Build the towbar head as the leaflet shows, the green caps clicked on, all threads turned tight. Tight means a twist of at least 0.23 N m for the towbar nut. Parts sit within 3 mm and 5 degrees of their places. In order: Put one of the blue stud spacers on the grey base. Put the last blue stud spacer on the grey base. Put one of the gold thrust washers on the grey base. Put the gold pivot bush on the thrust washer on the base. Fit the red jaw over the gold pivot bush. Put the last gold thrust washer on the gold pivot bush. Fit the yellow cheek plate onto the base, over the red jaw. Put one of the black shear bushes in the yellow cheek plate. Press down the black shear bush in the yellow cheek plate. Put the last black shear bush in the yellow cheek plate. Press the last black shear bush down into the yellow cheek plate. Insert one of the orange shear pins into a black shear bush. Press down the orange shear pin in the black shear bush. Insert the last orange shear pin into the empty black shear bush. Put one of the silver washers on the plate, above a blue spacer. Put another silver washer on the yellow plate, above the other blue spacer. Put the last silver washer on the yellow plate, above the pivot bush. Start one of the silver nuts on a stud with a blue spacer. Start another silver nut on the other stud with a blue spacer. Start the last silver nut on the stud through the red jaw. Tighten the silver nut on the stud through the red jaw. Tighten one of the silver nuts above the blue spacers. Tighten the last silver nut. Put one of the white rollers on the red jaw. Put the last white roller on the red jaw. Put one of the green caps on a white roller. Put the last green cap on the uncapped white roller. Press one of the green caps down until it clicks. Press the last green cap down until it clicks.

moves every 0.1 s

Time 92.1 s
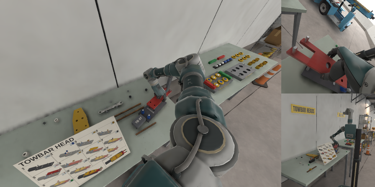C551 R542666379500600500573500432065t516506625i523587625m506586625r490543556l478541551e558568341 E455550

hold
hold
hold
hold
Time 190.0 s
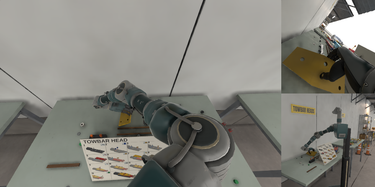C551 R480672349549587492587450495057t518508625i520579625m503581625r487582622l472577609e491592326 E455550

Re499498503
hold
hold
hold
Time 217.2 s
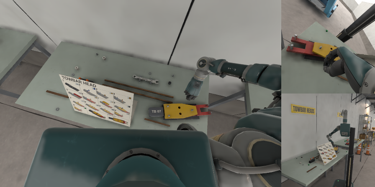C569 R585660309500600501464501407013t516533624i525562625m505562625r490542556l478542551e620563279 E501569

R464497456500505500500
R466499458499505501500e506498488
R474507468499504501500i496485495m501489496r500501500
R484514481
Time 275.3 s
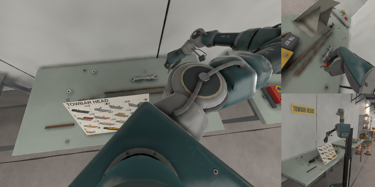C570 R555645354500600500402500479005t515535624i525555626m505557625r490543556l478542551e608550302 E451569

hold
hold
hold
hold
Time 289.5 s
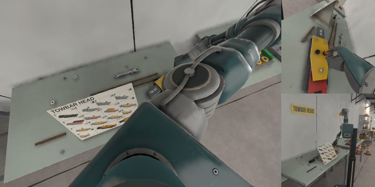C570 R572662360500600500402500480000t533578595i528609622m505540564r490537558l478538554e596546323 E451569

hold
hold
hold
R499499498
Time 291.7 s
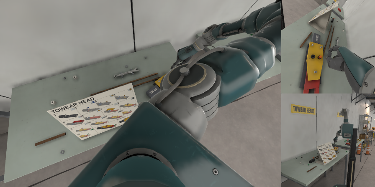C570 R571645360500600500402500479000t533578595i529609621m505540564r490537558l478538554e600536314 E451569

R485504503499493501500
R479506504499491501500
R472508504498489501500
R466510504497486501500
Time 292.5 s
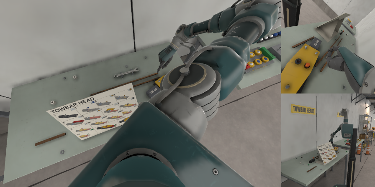C570 R543653363497600493420494441000t533578595i529609621m505540564r490537558l478538554e589548330 E451569

R443513499497477502500
R439512497498476502500
R436511494499475502500
R435510491499475501500
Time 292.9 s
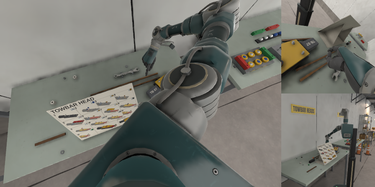C570 R517658361498599489446490417000t533578595i529609621m505540564r490537558l478538554e574561341 E451569

R433508488499475501500
R432506485500475502500
R432505482501476502500e444526512
R433503479501477502500e444526507
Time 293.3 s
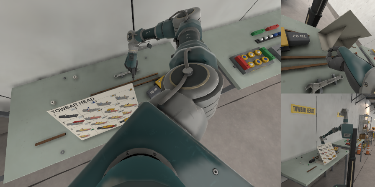C570 R489661355500599488479489403000t533578595i529609621m505540564r490537558l478538554e551572349 E451569

R435501476501477501500e443525502
R437497474502478501500e443521499
R439495471503480502500e444517496
R442494470503481502500e446516491
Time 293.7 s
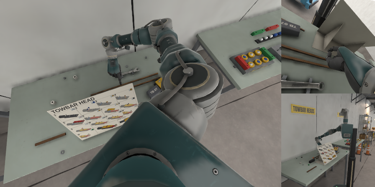C570 R462660344501600492510492401000t533578595i529609621m505540564r490537558l478538554e528580349 E451569

R446493469503483501500e448515488
R451492468503484501500e452512486
R456490469503485502500e456509485
R461490470502487502500e461507484
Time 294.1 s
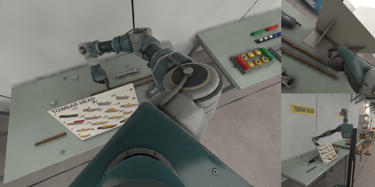C570 R442656332501600496533496406000t533578595i529609621m505540564r490537558l478538554e508586343 E451569

R466490471502489501500e465506484
R471491474503491501500e469505485
R476491477503492501500e474503486
R481492481502494501500e479502488
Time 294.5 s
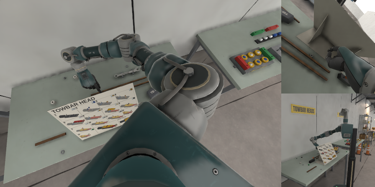C570 R431652322500600499545499411000t533578595i529609621m505540564r490537558l478538554e496588337 E451569

R486494485501496501500e484501491
R491496489501497500500e488501493
R495497494
R498498497500499500500
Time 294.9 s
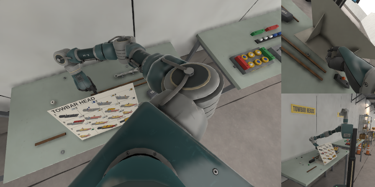C570 R427651318500600500549500413000t533578595i529609621m505540564r490537558l478538554e491588334 E451569

hold
R501500498
hold
R501495499
R502481501
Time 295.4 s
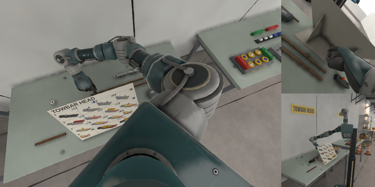C570 R427650318500600500549500413000t533578595i529609621m505540564r490537558l478538554e491588335 E451569

R506467505
R514460513
R523462521e522478521
R531472529e529477522
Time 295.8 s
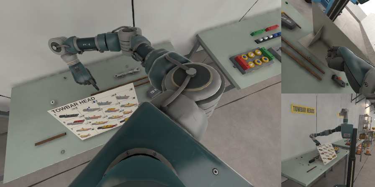C570 R433636324500600500549500413000t533578595i529609621m505540564r490537558l478538554e498581342 E451569

R536484534e532482519
R538494536e533484516
R539500536e533487513
R541503534e533490511
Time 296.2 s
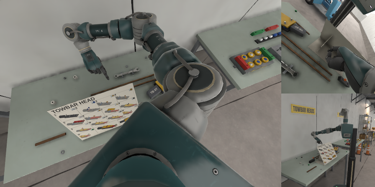C570 R448632339500600500549500413000t533578595i529609621m505540564r490537558l478538554e512574349 E451569

R544504531e536495508
R546503527
R548503523
R550503519
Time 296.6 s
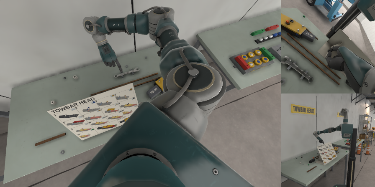C570 R467634352500600500549500413000t533578595i529609621m505540564r490537558l478538554e528571351 E451569

R552503514
R553504510
R553504507
R554506505
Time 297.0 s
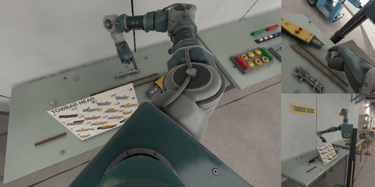C570 R489636357500600500549500413000t533578595i529609621m505540564r490537558l478538554e547568351 E451569

R553509504
R550515503
R542521502
R528525501
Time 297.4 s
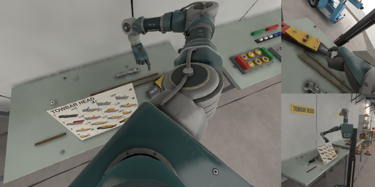C570 R509642360500600500549500413000t533578595i529609621m505540564r490537558l478538554e561565347 E451569

R515523500
R506513499
hold
R500499498
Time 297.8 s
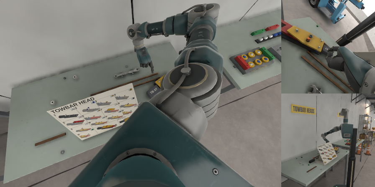C570 R514649360500600500549500413000t533578595i529609621m505540564r490537558l478538554e563566346 E451569

hold
hold
Rt500490511i499500501m500499507
Rt496465527i497498502m500502528r500501501l500500501
Rt490439531i496497503m500527554r500502505l501500502
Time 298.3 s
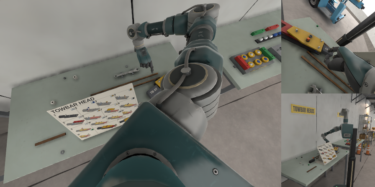C570 R513649360500600500549500413000t531559614i527609623m505538582r490538559l478538555e563567346 E451569

Rt486426518i496496502m501559552r500501505l501501503
Rt486441503m501558532r500502506l501500502
Rt491465496m501543508l501500502
Rm500519500
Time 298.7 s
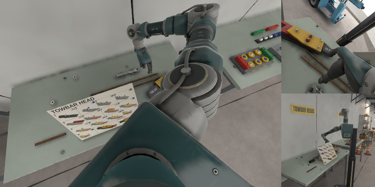C570 R513649360500600500549500413096t516491624i523602625m506601626r490540565l479538558e562567346 E451569

hold
Rm500503500l500501501
hold
B501499502
Rl500500501 B506495513
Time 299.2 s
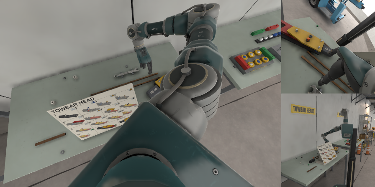C570 R513649360500600500549500413096t515488623i523602625m506607625r490540566l479539559e562567346 E451569

R500500499l500500501 B513490531
B521485549
B526481560
B527480562
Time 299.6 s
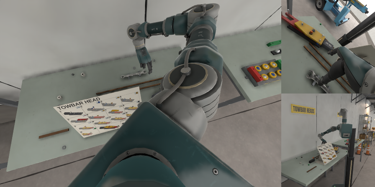C569 R513649361500600500549500413096t515488623i523602625m506607625r490540566l479539560e562567347 E451569

B524482555
B518487541
B509494522
hold
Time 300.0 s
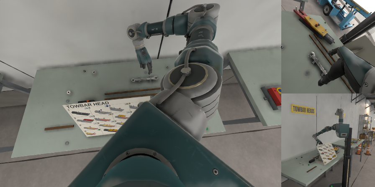C570 R514649359500600500549500413096t515488623i523602625m506607625r490540566l479539560e563566344 E451569

hold
hold
hold
hold
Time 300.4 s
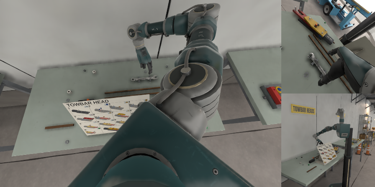C570 R513649360500600500549500413096t515488623i523602625m506607625r490540566l479539560e562567347 E451569

hold
hold
hold
hold
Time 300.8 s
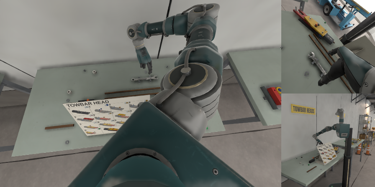C570 R513649360500600500549500413096t515488623i523602625m506607625r490540566l479539560e563567346 E451569

hold
R484500495t500503501i500499500m500496500
R467501491t500508501i500493500m500491500
R453502488t499511501i500491500m500488500
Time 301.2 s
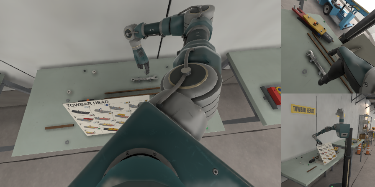C570 R507649358500600500549500413094t516491624i523599626m506603625r490540566l479539560e558569347 E451569

R447503487t499512500m500488500
R445503486t500511500i501492499m500488500
R446503485t500512500i500490500m500488500
R447502483t500514500i500490500m500488500
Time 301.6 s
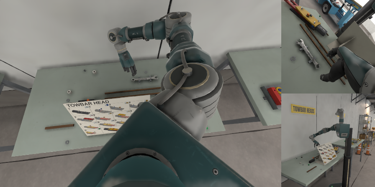C570 R485650353500600500549500413066t515506624i524587626m506587625r490540566l479539560e541575350 E451569

R447502481t500512500i500489500m500488500
R448502479t500501500i500500499m500499500
R449503477t500506499i500496499m500496499r500500499l500500499
R450503474t500502500i500496500m500497500r499500500l501500500
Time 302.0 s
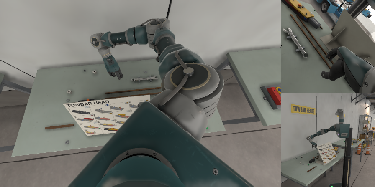C570 R463651345501600500549499413050t515515624i524581625m506579625r490540566l479539559e522581348 E451569

R452503471t500504500i500495500
R454503468t500500501i500500501m501500500r500500501
R456503466t501509499i500497500m500496499r500500499l500500499
R457502463t500501500i500498500m500499500r501500500l500501500
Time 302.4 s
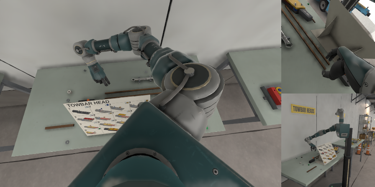C570 R443653332501600500549500413042t515519625i524577626m506575625r490540566l479539559e505584343 E451569

R459502461t500506499i500496499m500496499r500500499
R461503459t499497500i500499500m500501500r500500501l500500501
R462503458i500501500
R463503458m500502501
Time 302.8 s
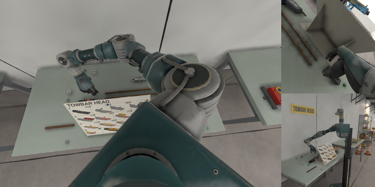C570 R426654316501600500549500413037t515521624i524574625m506574625r490540566l479539560e489587334 E451569

R464505461i500501500
R473512471
R484517481
R495513491
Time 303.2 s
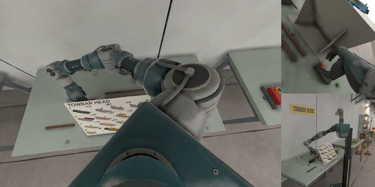C569 R415659304501600500549500413040t515520624i524575625m506575625r490540566l479539560e477589323 E451569

hold
hold
hold
hold
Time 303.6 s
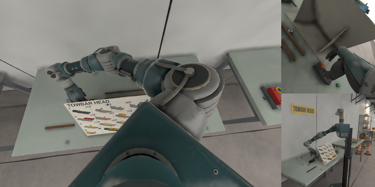C570 R415660303500600500549500413040t515520624i524575625m506575625r490540566l479539560e476589322 E451569

R499506500t500502500i500498500m500497500
R499513502t500505500i500495500m500495500
R500515501m500495500
R500512500t500504500i500495500m500495500
